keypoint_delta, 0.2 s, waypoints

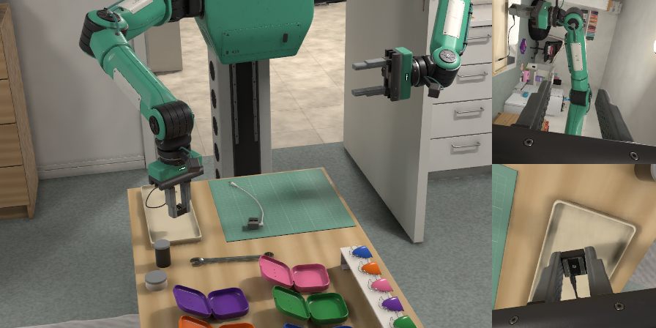R -173 818 1505, 0 100 1, -76 1 -65, 25. L 230 597 1677, -96 0 -28, 0 -100 0, 50. Camera 879, -2 43 90, 100 4 0

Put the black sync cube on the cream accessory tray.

R502518499481500482518500514 L499501500501499500500499499
